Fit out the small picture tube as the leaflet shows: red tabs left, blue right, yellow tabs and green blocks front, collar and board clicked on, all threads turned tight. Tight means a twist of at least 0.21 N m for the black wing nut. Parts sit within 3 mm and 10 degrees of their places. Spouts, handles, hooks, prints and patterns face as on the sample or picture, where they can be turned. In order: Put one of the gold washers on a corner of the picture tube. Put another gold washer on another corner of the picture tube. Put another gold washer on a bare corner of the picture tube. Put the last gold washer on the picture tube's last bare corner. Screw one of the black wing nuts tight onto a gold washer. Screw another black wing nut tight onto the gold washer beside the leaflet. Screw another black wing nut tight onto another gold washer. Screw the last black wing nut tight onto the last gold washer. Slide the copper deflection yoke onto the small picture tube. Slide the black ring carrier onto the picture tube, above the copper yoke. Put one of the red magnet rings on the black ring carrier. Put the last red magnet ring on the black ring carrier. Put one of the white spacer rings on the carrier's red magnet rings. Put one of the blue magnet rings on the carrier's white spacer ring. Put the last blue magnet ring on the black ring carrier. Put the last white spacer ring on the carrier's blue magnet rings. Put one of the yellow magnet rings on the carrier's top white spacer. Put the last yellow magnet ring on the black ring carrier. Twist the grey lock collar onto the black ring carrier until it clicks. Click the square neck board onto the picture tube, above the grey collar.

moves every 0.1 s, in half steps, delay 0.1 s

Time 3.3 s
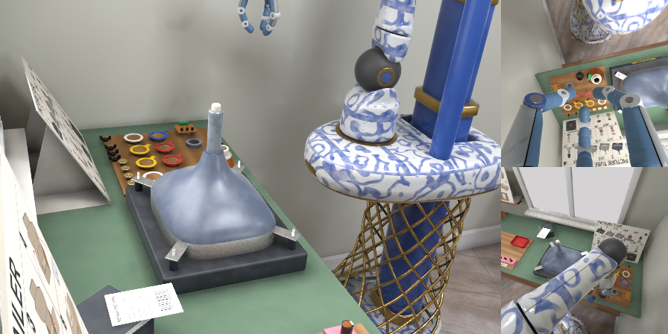C527 R511587599500600500468500405030t500476646i520512647m480512647e591520592

B523524520
B514514512
hold
hold
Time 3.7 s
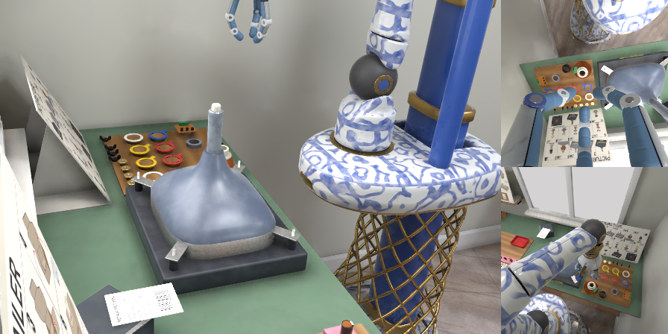C527 R507587587500600500472500404030t500476646i520512647m480512647e587520583

hold
hold
hold
hold
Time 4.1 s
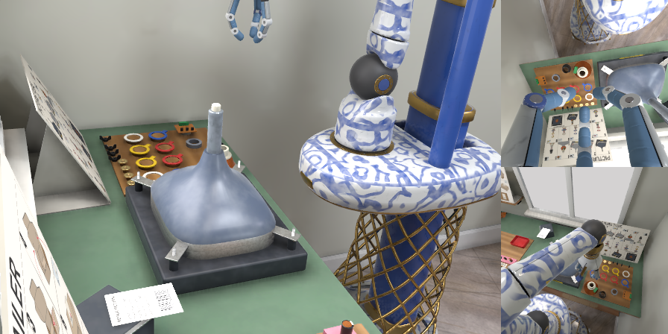C527 R507587587500600500471500404030t500476646i520512647m480512647e587520583

R488502494
R474510487
R452532479
R435552470
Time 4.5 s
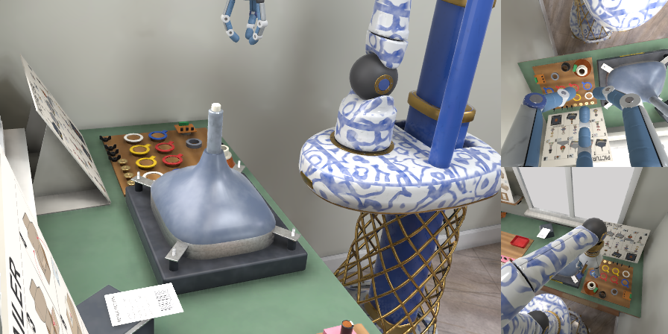C527 R502589585500600500471500404030t500476646i520512647m480512647e581520581

R425566465
R425570465
R425572465
R427572467
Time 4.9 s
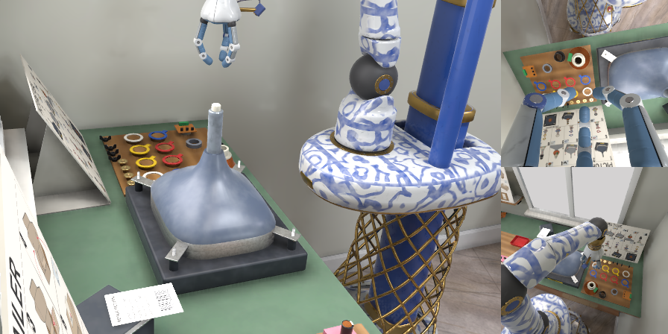C527 R486604578501600500471501404030t500476646i520512647m480512647e563521575

R427574467
R430576467
R430578467
R430578467
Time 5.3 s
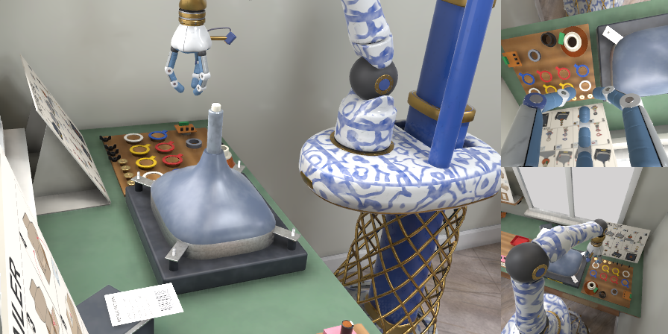C527 R471620570501600500471501404030t500476646i520512647m480512647e545528569

R431578468
R434580469
R436582469
R438584471
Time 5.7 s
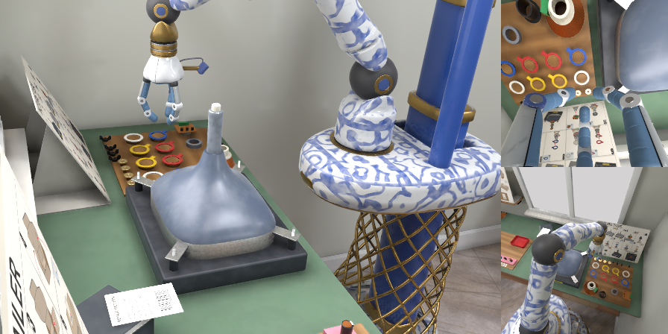C527 R456636564501600501472501404030t500476646i520512647m480512647e528539565

R439588472
R443590474
R454592478
R463590483
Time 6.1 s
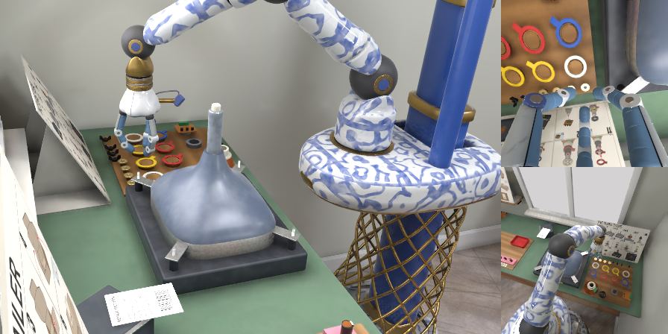C527 R444656558501600501472501404030t500476646i520512647m480512647e514555561

R478572489
R491550495
R497526500
hold
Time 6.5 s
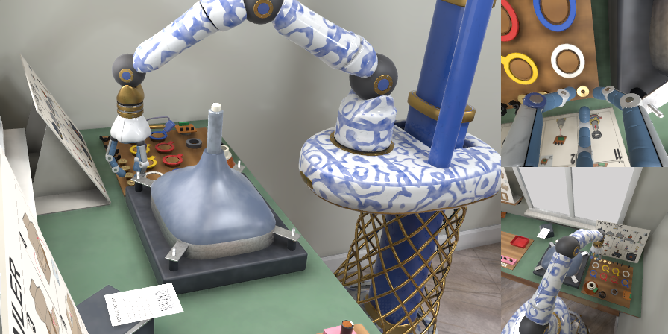C527 R441667557501600500472501404030t500476646i520512647m480512647e509562560

hold
hold
hold
R500516503e495510494
R498532504t500502500i498498500m502498500
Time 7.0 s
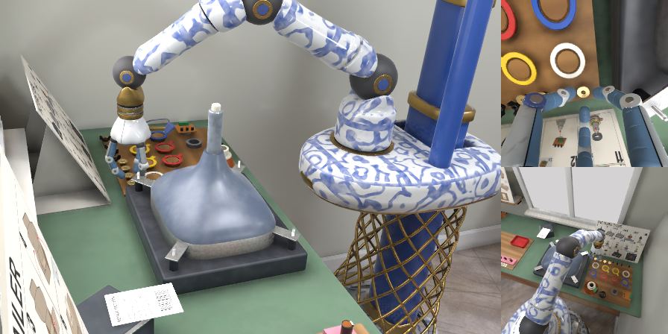C527 R441668557500600500472500404030t500476646i520512647m480512647e509563560

R498530501t500504500i496497500m504497500
R500516500t500504500
Rt500504500i495498500m505498500
R500502500t500504500i495498500m505498500
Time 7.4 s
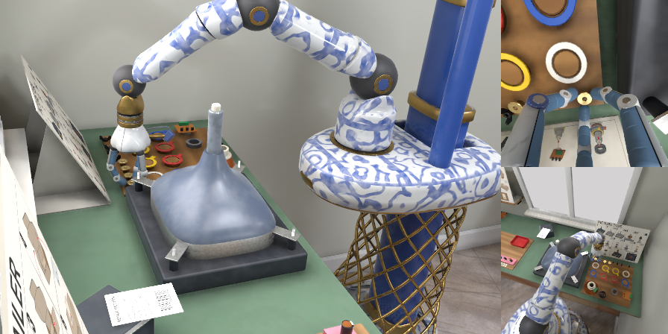C527 R441673558500600500472500404022t500480646i516509647m484509647e508565560

Rt500504500i495498500m501500500
R500498500t500502499i496498498m504498498
R500490500t500503498i494496496m506496496
R500478500
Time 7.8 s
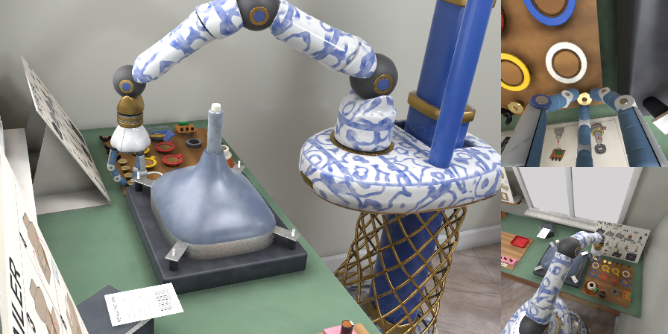C527 R441672558500600500472500404020t500481647i515509647m485508647e508565560

R500462500m506497497
R500450497m505499498
R502432493
R506416488
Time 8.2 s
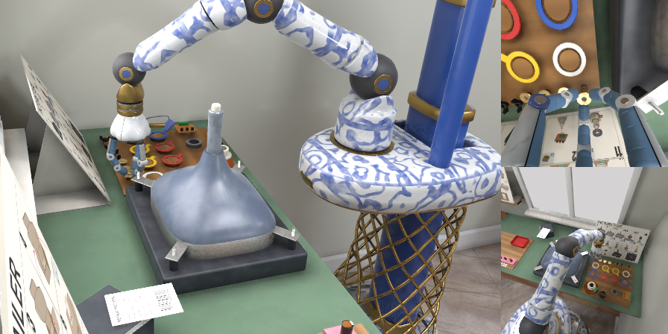C527 R441661557500600500472500404019t500481646i515508646m485508646e511559560

R511416476
R514430463
R520452448
R525472439
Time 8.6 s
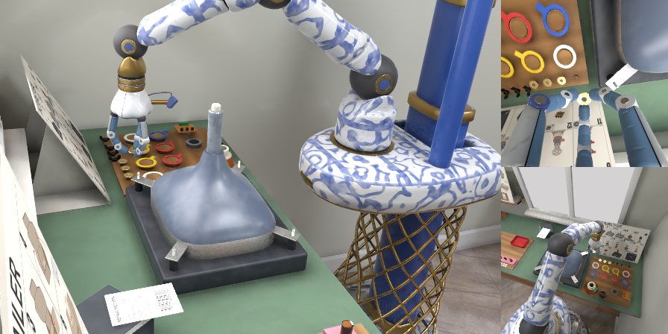C527 R444647549500600500471500404019t500481646i515508646m485508646e517552558

R526496440
R519516451
R512528470
R506530485
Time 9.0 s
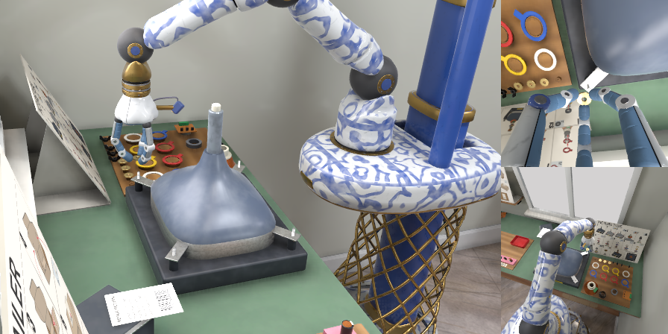C527 R448649539500600501471501404019t500481646i515508646m485508646e520551553

R502520496
hold
hold
hold
R500506500
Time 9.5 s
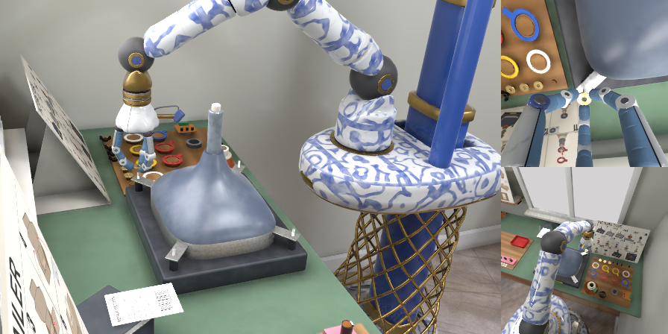C527 R449651539500600500471500404019t500481646i515508646m485508646e519552552

R502512499
R500514497
R500510497
R502508499
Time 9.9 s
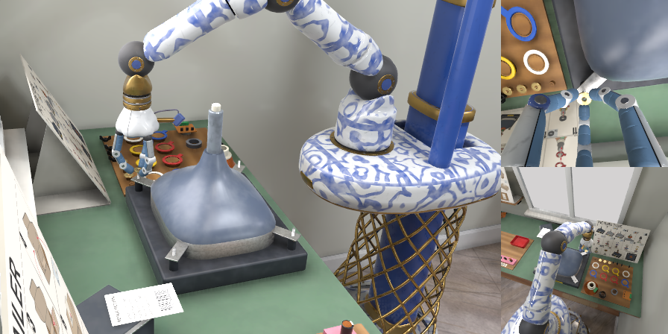C527 R449654538500600500472500404019t500481646i515508646m485508646e518553552

hold
R501502502
hold
R498502501
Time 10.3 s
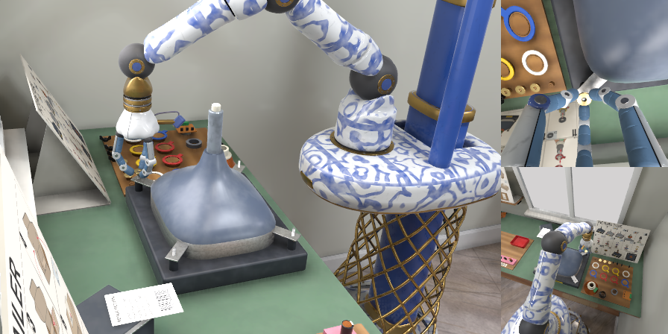C527 R449655538500600500472500404019t500481646i515508646m485508646e518553552

R497500500
R499500498
R500500497
R502502499
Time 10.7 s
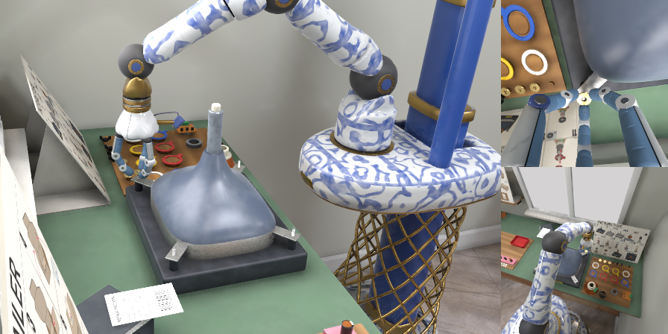C527 R449655538500600500471500404019t500481646i515508646m485508646e518554552

R501502502
hold
R500500500t500504499i495498498m504498499
R500500500
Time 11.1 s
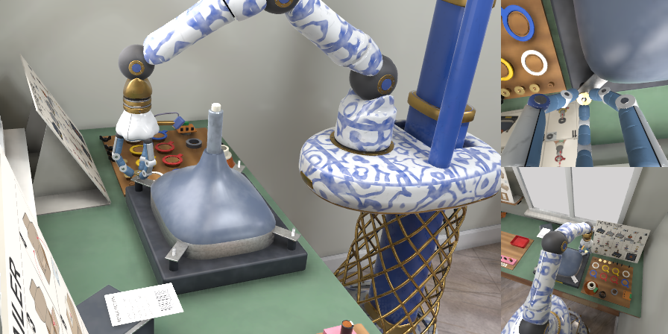C527 R449655538500600500472500404019t500481646i515508646m485508646e518554552

hold
hold
R500506500
R500510500i496498498m504498498
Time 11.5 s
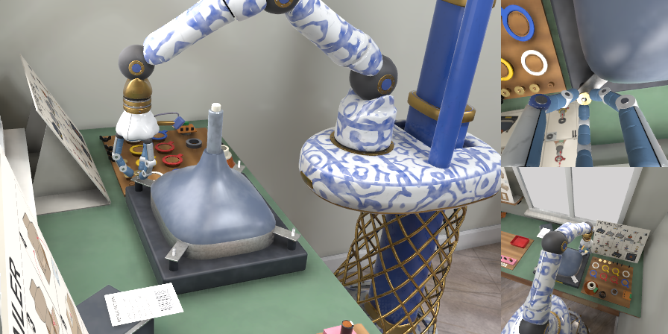C527 R449656538500600500472500404019t500482646i515508646m485508647e518554552

Rt500501499i499499499m501499499
R500502500500498500500t500499500i501500500m499500500
Rt500498500i501501500m499501500e502500496
Rt500498500i502501500m498502500
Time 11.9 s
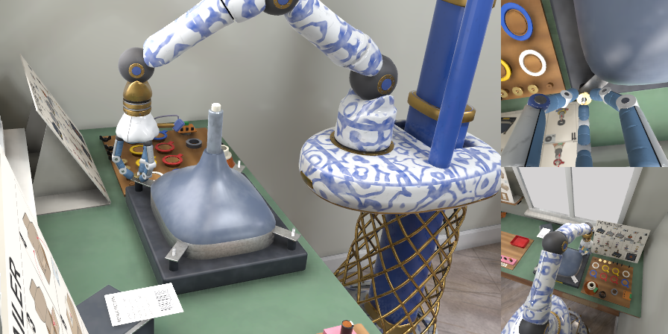C527 R449657538500600500472500404022t500480647i516509647m483508647e517555552

Rt500497500i502501500m498502500
R500496500t500496500i504502500m496503500
R500480500t500497500
R500464503t500499500
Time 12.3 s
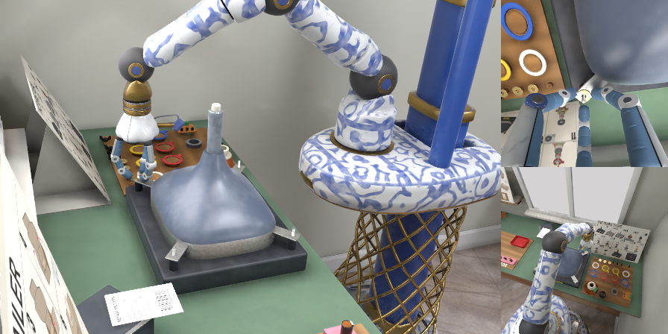C527 R449655538500600500472500404029t500476647i519511646m480511647e518554552

R494458515500504500500m499501500
R488462530500508500500
R479480553500510500500
R471502572500512500500
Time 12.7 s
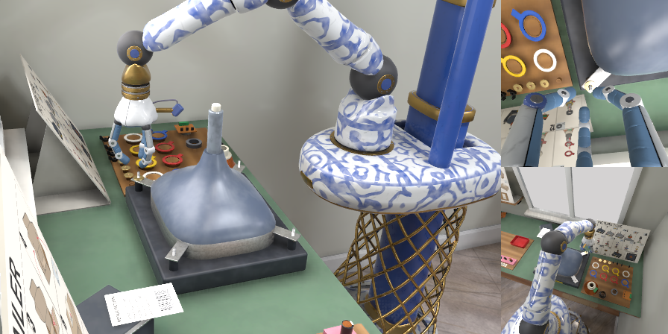C527 R446648545500600500468500405031t500477646i520511647m479512647e518552555

R466530582499514498500
R467550583500514500500
R471568575500514500500
R477574560498514501500e465548518
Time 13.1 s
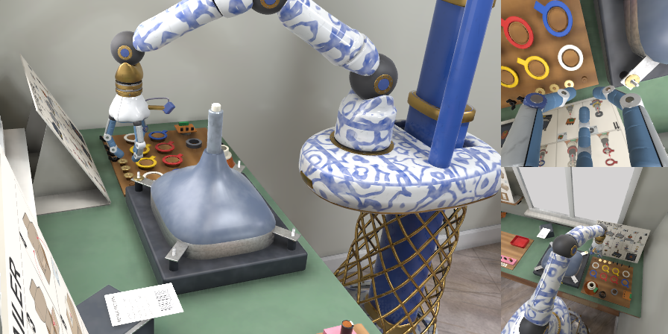C527 R439658561501600500458500409031t500477646i520511647m479512647e511559562

R486566537500512503500e475540507
R495548517501508502500
R499526506
R498508501500502500500
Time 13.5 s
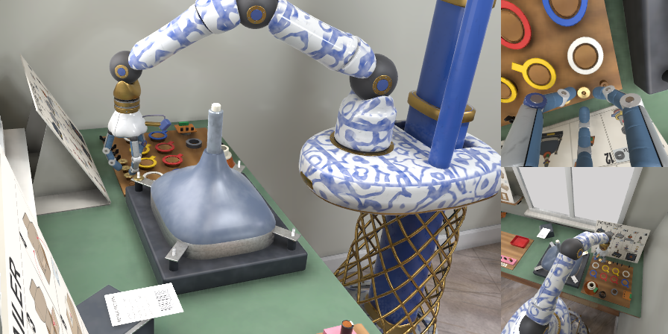C527 R437668567500600500453500412031t500477646i520511647m479512647e507566564

hold
hold
R501510502
R501522502t500503500i498499500m503499500
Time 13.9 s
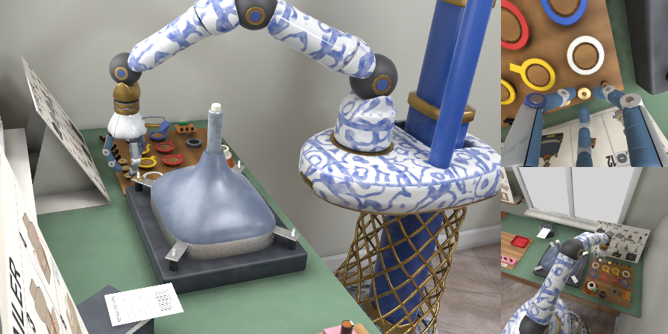C527 R437669567500600500452500412031t500477646i520511647m479512647e507566564

R500520500t500505500i496498500m505498500
R500512500i496498500m505497500
R500506500t500505500i496498500m505497500
Rt500505500i496498500m505497500
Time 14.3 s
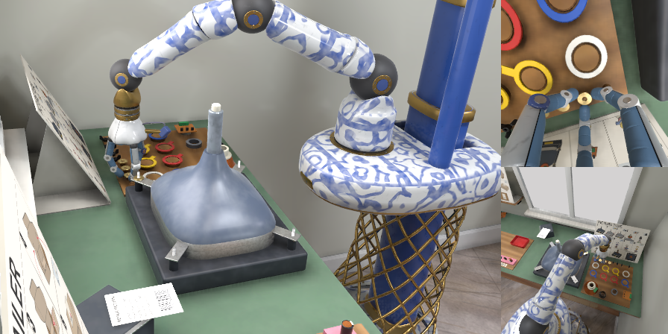C527 R437673567500600500452500412022t500481647i517510647m484509647e506568564

Rt500501500i496498500m501499500
R500498500t500502499i496498498m505497498
R500490500t500504498i494497497m507496496
R503478500
R512464498t500504498
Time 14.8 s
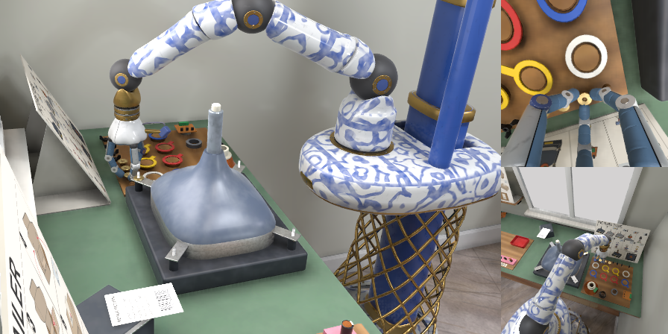C527 R437671567500600500452500412019t500482647i515509647m485509647e506567564

R522454498m506497497
R544448498
R569448496
R587450494
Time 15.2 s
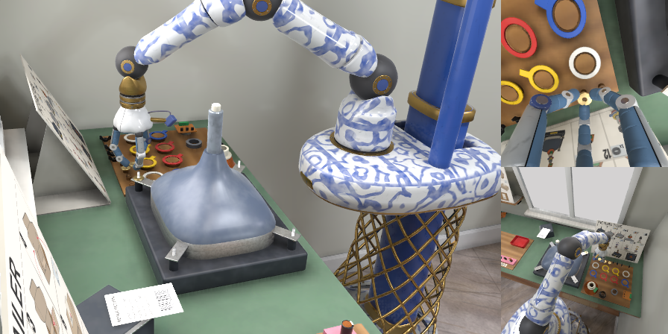C527 R444662566500600499452499412019t500483646i515508647m485509647e514554563

R595458493502500499500
R599466492
R602472492
R602476492
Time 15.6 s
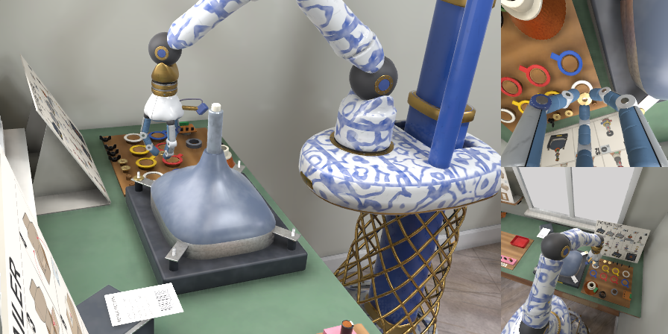C527 R465653565499600500452499412019t500483646i515508647m485509647e530539563

R603478491
R605482493
R605488493
R602494492
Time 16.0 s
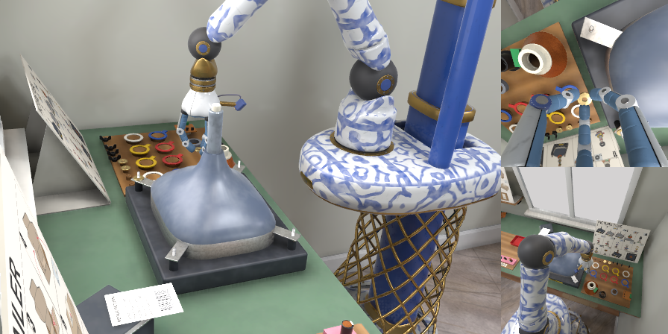C527 R487650563499600500452499412019t500483646i515508647m485509647e546528565

R592500493
R567508494
R539512497
R517508499
